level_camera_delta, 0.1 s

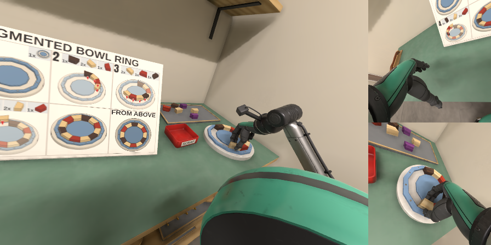R 291 269 405, -2 100 1, 13 0 99, 26, tips 14 25 124, 24 66 126, 7 66 125, -10 43 56, -22 42 51. L -321 191 -25, 0 100 0, 78 0 -63, 96, tips 15 12 123, 21 -106 124, 4 -106 125, -13 -107 122, -28 -104 102. Base. Head -52 18. Camera 314, 12 48 87, 97 -25 0

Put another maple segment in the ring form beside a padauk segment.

R491473511500501500507t500495500i500506500m500506500r500500502l500499501 L500500500 B500500500
